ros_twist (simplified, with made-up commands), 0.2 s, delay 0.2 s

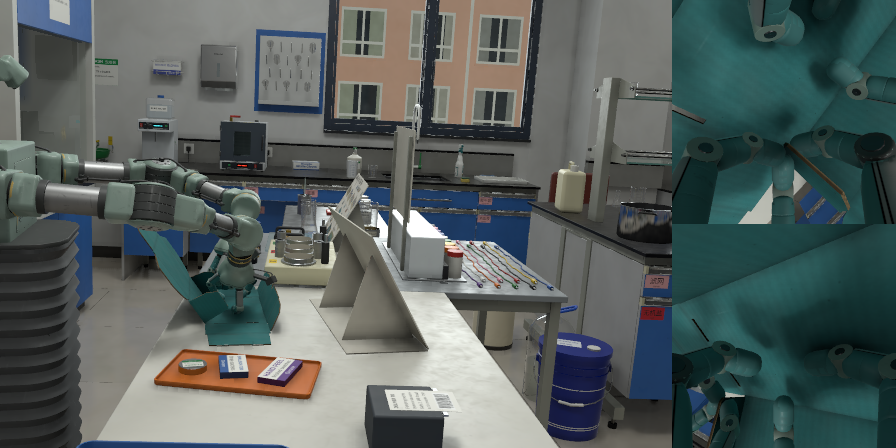R 589 31 868, -7 47 -88, -78 -58 -25, 40, tips 0 -28 132, 23 13 133, -25 14 133. L 561 115 883, -29 -25 -92, -30 -89 34, 4, tips 0 14 135, 5 -5 132, -6 -5 131. Base. Camera 478 -1686 1389, 21 96 -17, 98 -21 5

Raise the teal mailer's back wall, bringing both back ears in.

right_twist: {linear: {x: 0.000, y: 0.000, z: 0.000}, angular: {x: 0.00, y: 0.00, z: 0.00}}
right_gripper: {position: 0.061}
right_thumb: {thumb_x: 0.000, thumb_y: 0.000, thumb_z: 0.000}
right_index: {index_x: 0.000, index_y: 0.000, index_z: 0.000}
right_middle: {middle_x: 0.000, middle_y: 0.000, middle_z: 0.000}
left_twist: {linear: {x: -0.001, y: -0.002, z: -0.002}, angular: {x: -0.06, y: -0.04, z: -0.08}}
left_gripper: {position: 0.000}
left_thumb: {thumb_x: 0.000, thumb_y: 0.000, thumb_z: 0.000}
left_index: {index_x: 0.000, index_y: 0.000, index_z: 0.000}
left_middle: {middle_x: 0.000, middle_y: 0.000, middle_z: 0.000}
cmd_vel: {linear: {x: 0.000, y: 0.000}, angular: {z: 0.00}}
